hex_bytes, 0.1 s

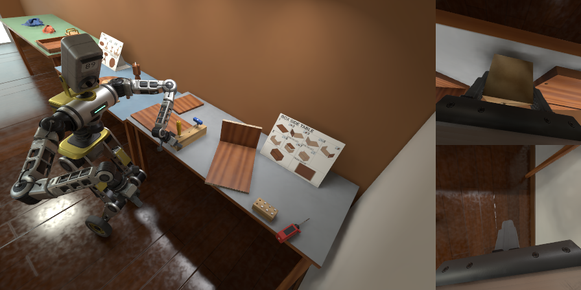R -254 842 542, 44 90 -2, 79 -40 -46, 0. L -177 1003 1121, 43 77 48, -74 0 67, 70. Base. Camera 1780, 6 66 75, 100 -9 0

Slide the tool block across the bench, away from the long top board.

800800800800800800FFF7887DF86480080080074C800800800
